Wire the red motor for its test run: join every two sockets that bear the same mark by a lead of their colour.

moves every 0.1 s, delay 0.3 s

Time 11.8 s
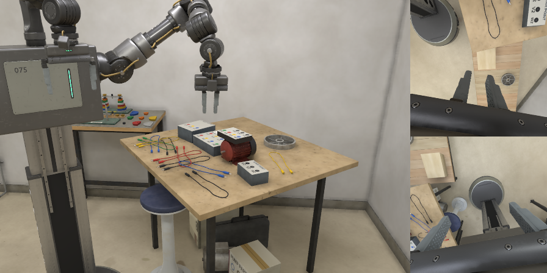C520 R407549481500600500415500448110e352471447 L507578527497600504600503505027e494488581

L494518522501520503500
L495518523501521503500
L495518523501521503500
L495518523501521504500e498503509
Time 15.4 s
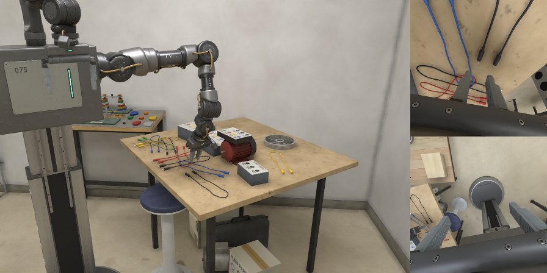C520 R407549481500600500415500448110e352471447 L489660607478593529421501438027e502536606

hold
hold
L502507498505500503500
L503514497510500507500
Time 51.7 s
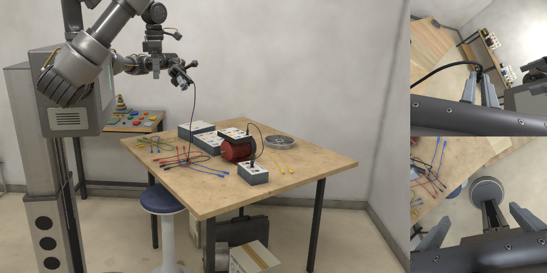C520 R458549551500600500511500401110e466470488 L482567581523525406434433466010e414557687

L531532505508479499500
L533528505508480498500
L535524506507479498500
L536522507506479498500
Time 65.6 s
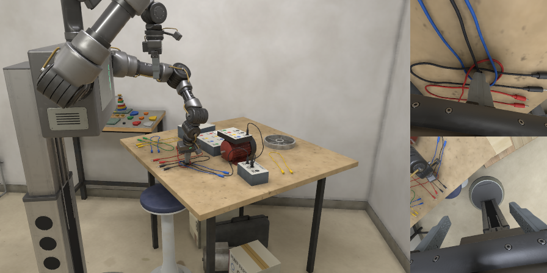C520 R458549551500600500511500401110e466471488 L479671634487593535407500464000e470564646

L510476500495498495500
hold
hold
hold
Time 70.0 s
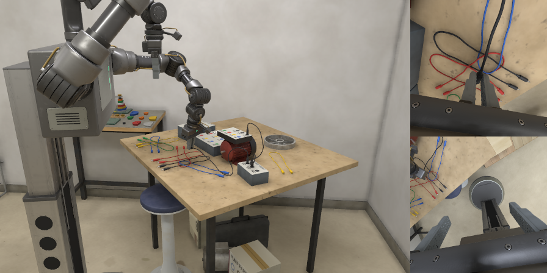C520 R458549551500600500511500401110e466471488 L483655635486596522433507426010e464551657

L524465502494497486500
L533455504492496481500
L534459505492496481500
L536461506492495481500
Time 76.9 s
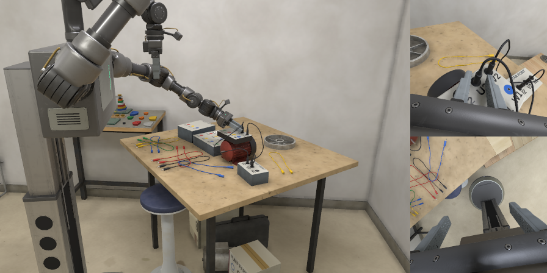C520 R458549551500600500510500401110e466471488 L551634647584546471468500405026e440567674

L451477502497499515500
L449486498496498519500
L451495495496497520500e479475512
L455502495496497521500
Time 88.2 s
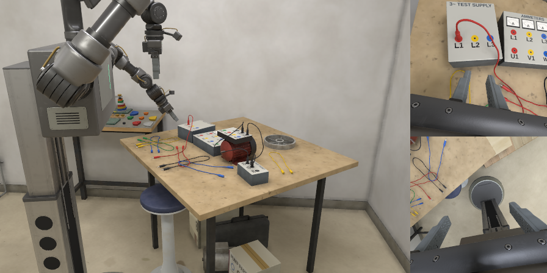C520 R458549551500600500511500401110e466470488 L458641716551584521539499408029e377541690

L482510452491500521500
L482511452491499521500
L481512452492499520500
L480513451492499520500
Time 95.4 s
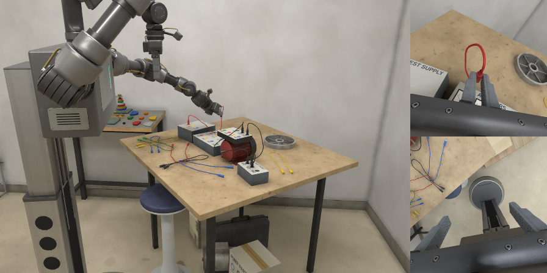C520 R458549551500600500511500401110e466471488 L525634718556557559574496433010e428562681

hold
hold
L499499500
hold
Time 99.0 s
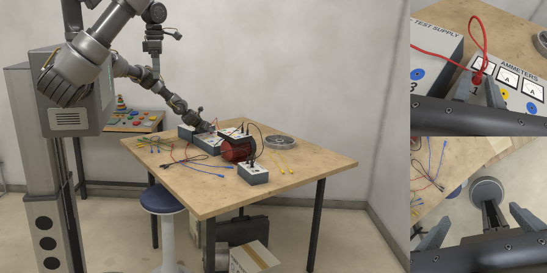C520 R458549551500600500510500401110e466471488 L511657713554557561575500433025e426571679

L446480485492503515500
L444487488490503517500
L444494491489504519500
L445499492489504518500
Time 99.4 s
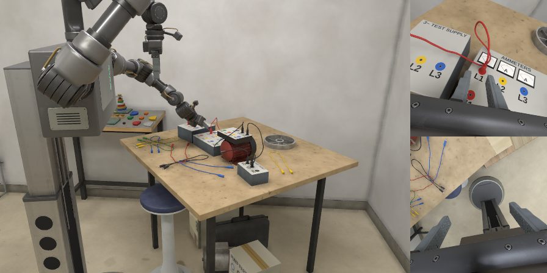C520 R458549551500600500511500401110e466471488 L500648707550564558574503432028e415561686

L445502493489504518500
L444503493488504518500
L444504493488505517500
L443505493488505517500
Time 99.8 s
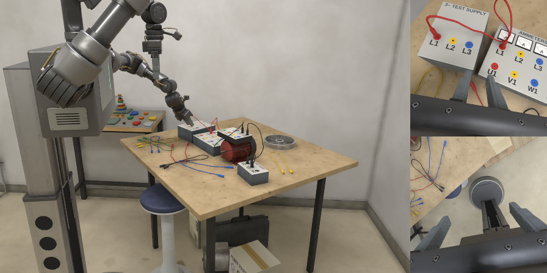C520 R458549551500600500511500401110e466471488 L479644703537581546568510428028e402552690

L443507493488506517500
L443507493487506517500
L443509493486506516500
L442509494486505515500
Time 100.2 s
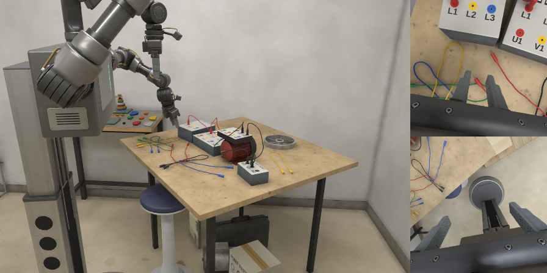C520 R458549551500600500511500401110e466471488 L457646700520593531561513422028e393547691

L441511493486505515500
L441513493486506514500
L440517493486506514500
L444521494487505512500
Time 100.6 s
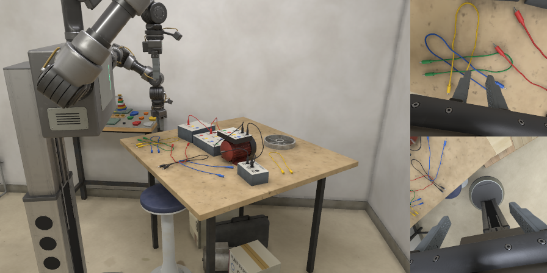C520 R458549551500600500511500401110e466471488 L435649697501599513552510415028e385543691

L457525495490503509500
L472526497494502506500
L487518498
hold
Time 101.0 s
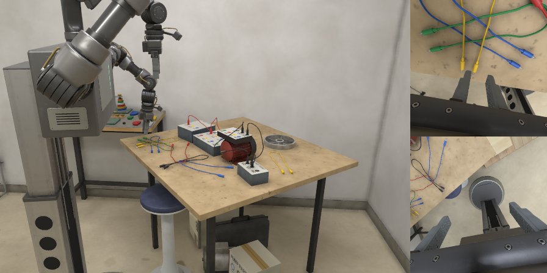C520 R458549551500600500511500401110e466471488 L412655694483598495544503410028e383542690

hold
hold
hold
L504507500498501504500
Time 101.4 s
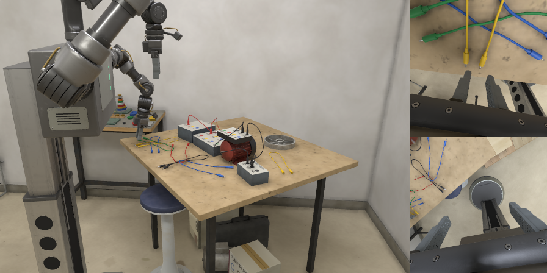C520 R458549551500600500511500401110e466471488 L405663694478597490542500409028e385545690

L507514500496502508500
L509522499495502510500
L508524499496502509500
L505522499
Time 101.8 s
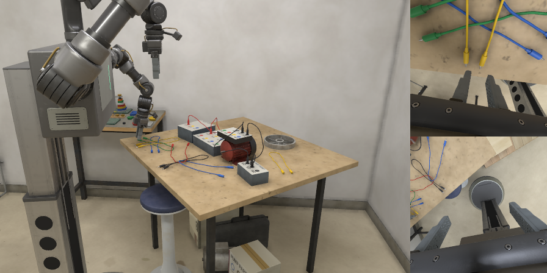C520 R458549551500600500511500401110e466471488 L405663693477597489542500409028e386546691

L501517500
L498510500500500501500
hold
hold
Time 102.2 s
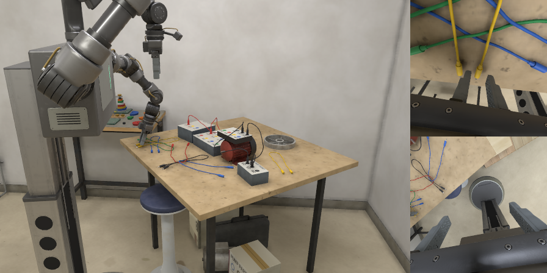C520 R458549551500600500511500401110e466471488 L408672693466593484540499408028e399558689

L501499500501500500472
hold
hold
hold
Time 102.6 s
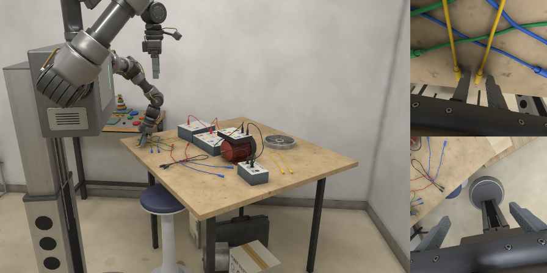C520 R458549551500600500511500401110e466471488 L408675693465592484540499408028e400560689

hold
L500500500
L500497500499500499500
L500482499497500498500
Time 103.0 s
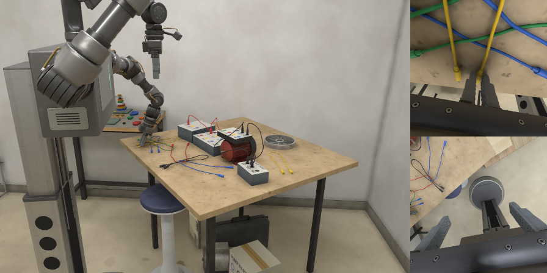C520 R458549551500600500511500401110e466471488 L408675693465592485540500408010e400560689

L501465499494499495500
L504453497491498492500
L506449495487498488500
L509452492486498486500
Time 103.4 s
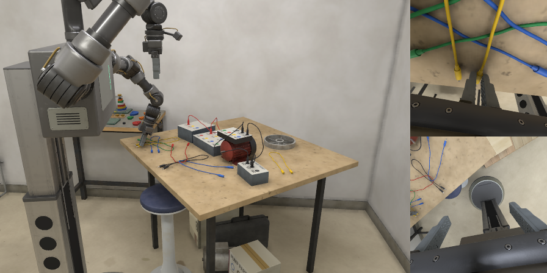C520 R458549551500600500511500401110e466471488 L408672693466593484540498408010e399558689

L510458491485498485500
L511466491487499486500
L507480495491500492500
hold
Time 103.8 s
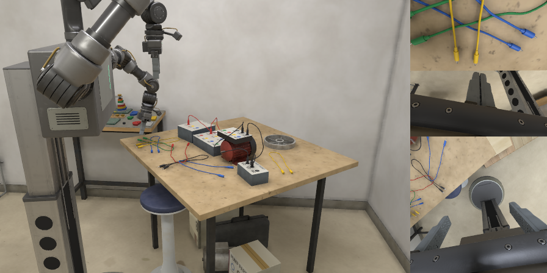C520 R458549551500600500511500401110e466471488 L410654692480593470540480411000e386545691

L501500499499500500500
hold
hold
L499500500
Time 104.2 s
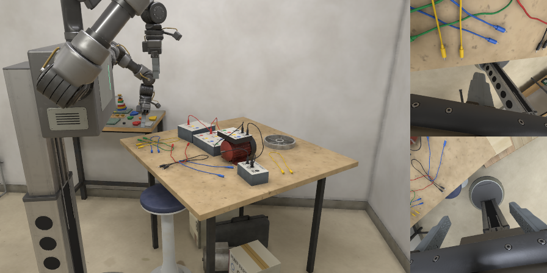C520 R458549551500600500511500401110e466471488 L413645689491591458537464414000e381540690

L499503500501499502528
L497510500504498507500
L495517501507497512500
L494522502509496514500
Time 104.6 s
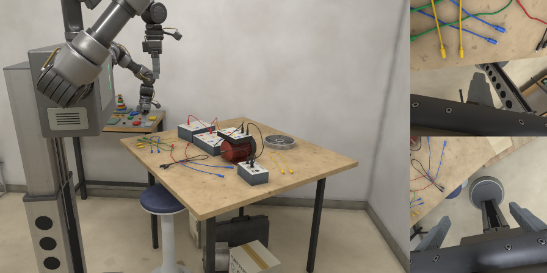C520 R458549551500600500511500401110e466471488 L413645689491591458537464414000e381540690

L493524502510495515500
L492525502511495515500
L492524502510496514500
L494522502509497511500
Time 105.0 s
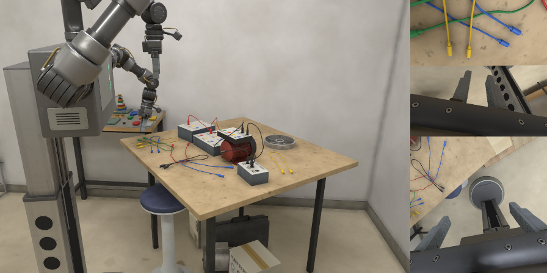C520 R458549551500600500511500401110e466471488 L411652690479592466546478414028e386544691

L496517501506498508500
hold
hold
L500499500501500500500
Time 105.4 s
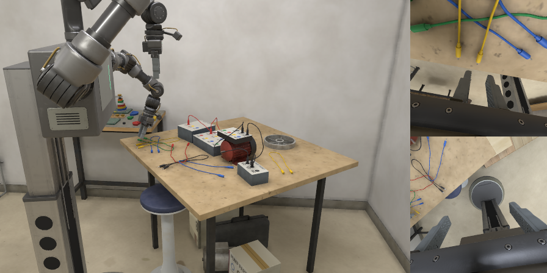C520 R458549551500600500511500401110e466471488 L408661691465591476552497415028e394552690

hold
hold
L500513500499501501500
L500526499497501503500
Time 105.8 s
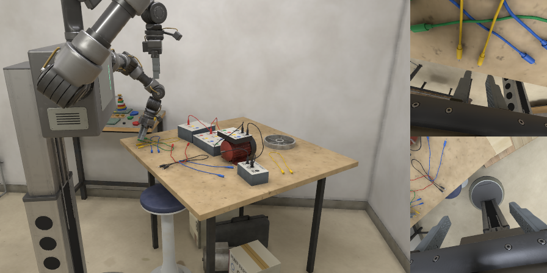C520 R458549551500600500511500401110e466471488 L408662691463590477553500415028e396554690

L500533499
L501527500499500502500
L500516500500500501500
hold
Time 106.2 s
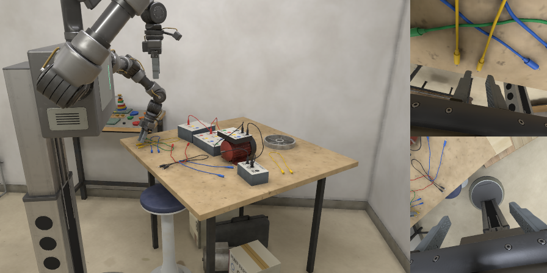C520 R458549551500600500511500401110e466471488 L408669690461589475552499415028e400558689

hold
L499499500500500500472
hold
hold
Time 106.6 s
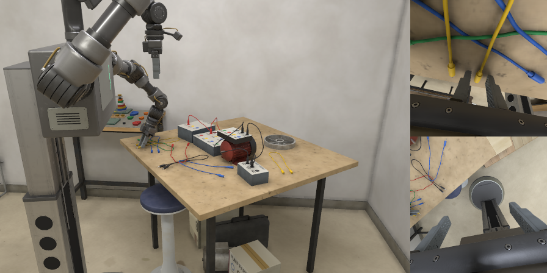C520 R458549551500600500511500401110e466471488 L408674690460588475552500415028e405565687

hold
L500497500
L501482499498500497500
L502464499495499493500
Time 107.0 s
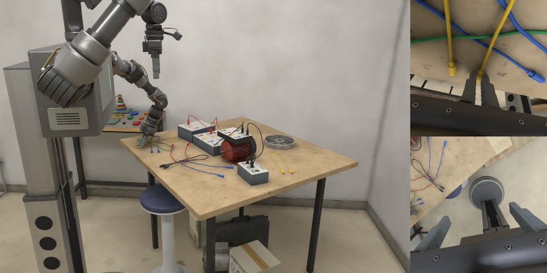C520 R458549551500600500511500401110e466471488 L408674691460588475552499415010e404565687

L504452497491497488500
L505453495489497487500
L504469495492498490500
L503486498
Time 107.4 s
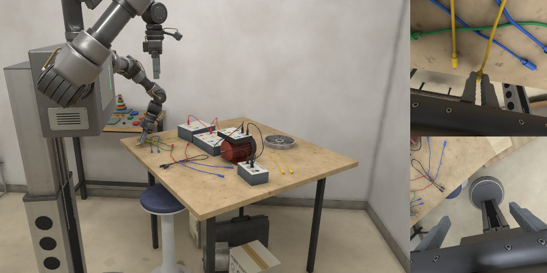C520 R458549551500600500511500401110e466471488 L409666691465589471553493415010e400559689

hold
hold
hold
hold
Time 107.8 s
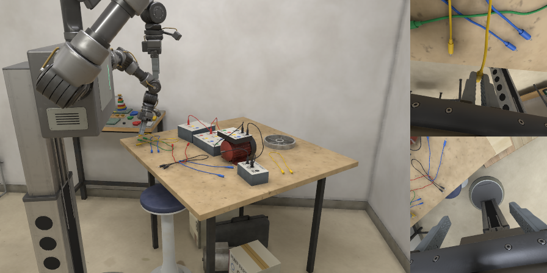C520 R458549551500600500511500401110e466471488 L410655689476590463553480418010e390549691

L499500499
L499500499
hold
hold
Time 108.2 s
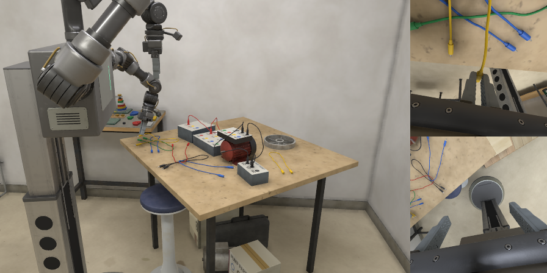C520 R458549551500600500511500401110e466471488 L410655689476590463553480418010e391549691

hold
hold
L504485496495499493500
L509470493491499487500
L512460492488499483500
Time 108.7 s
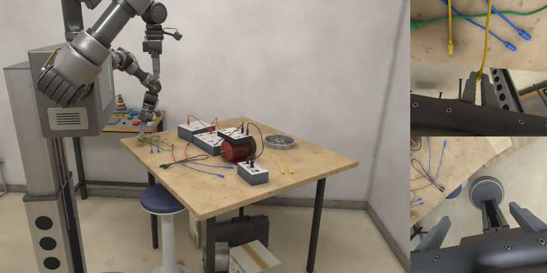C520 R458549551500600500511500401110e466471488 L410655689476590463553480418010e391549691

L513462491487500482500
L513463491487500482500
L514464490487501482500
L514463491487502483500e483489498
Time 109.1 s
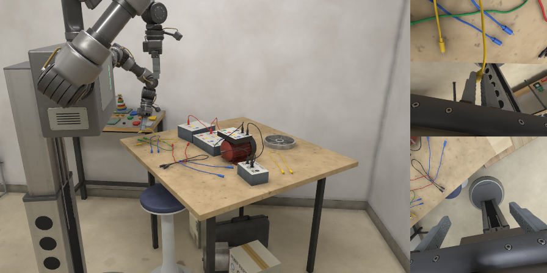C520 R458549551500600500511500401110e466471488 L413647687488588454550466421010e384542691

L514463491487502482500e485492497
L514462491488502482500e485493497
L514462490488502482500
L514462490489503483500
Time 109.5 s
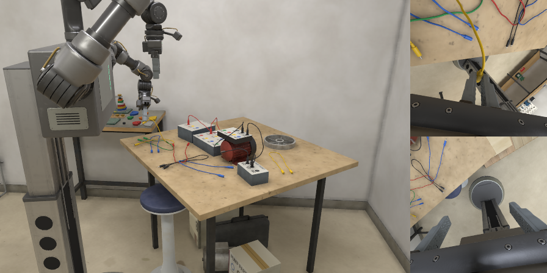C520 R458549551500600500511500401110e466471488 L418632684508580440538442428010e377536689

L515461490489504482500
L515461490489504482500
L516460490489504482500
L516458490490505481500
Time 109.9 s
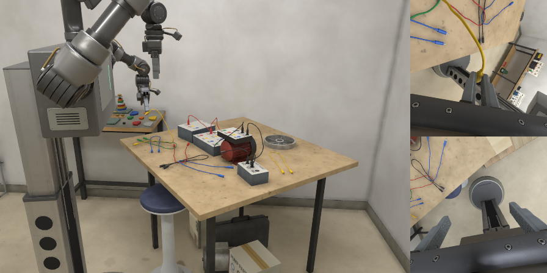C520 R458549551500600500511500401110e466471488 L424618680523566428519425437010e371533688

L516458489492506481500
L516457489493506481500
L517457489494506481500
L517458489496507480500
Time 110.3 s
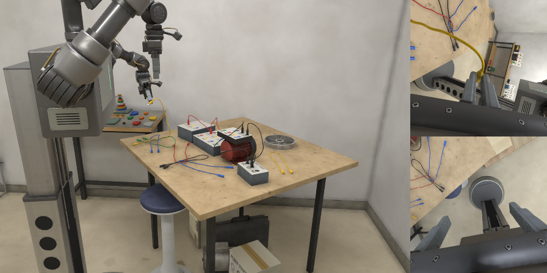C520 R458549551500600500511500401110e466471488 L430602677533548419496415448010e369530687

L517459488498508480500
L515461484499509481500e499501500
L512464478499510482500
L508470470500513483500
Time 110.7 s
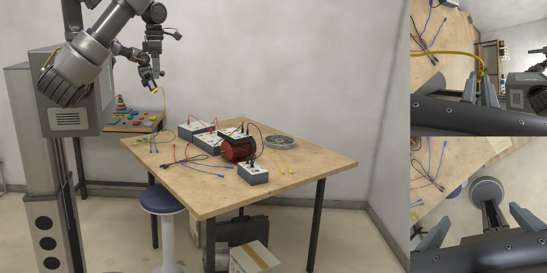C520 R458549551500600500511500401110e466471488 L436585673536533413469416456010e368528687

L505476464500515485500
L500484457501517487500
L497490453501518489500
L494496451501519491500
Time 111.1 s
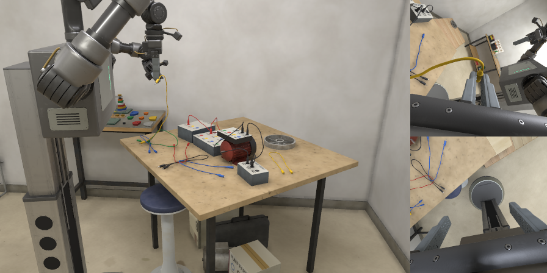C520 R458549551500600500511500401110e466471488 L441572665530524408444427462010e367529687

L493500451501520491500
L493502452500520491500
L495502454500518490500
L501502461500514489500
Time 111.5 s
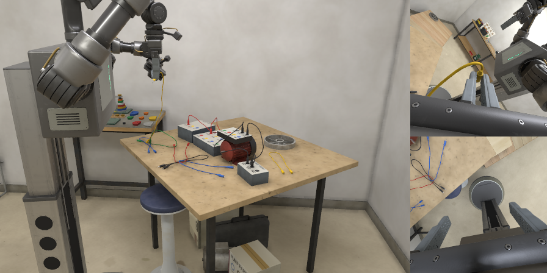C520 R458549551500600500511500401110e466471488 L441567647511523403426437477010e369530687

L508503471502509488500
L517504496504498491500
L523504521506487494500
L526504537507481495500e484494496
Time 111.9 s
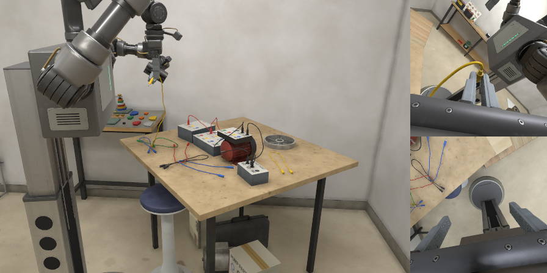C520 R458549551500600500511500401110e466471488 L439568629490523403415448496010e376534689

L525505541508480495500e484496496
L526506542508480495500
L528508542508480496500
L530512542508481497500
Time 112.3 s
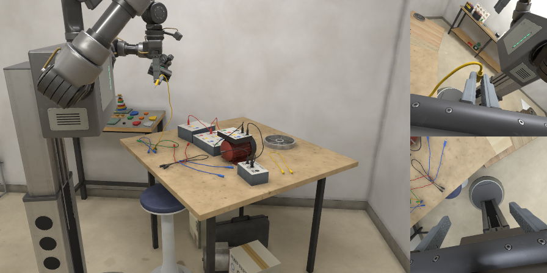C520 R458549551500600500511500401110e466471488 L447569633503530405411457484010e375534689

L533517541509481497500
L536525540510480497500
L538532537510480498500
L540539532510481500500
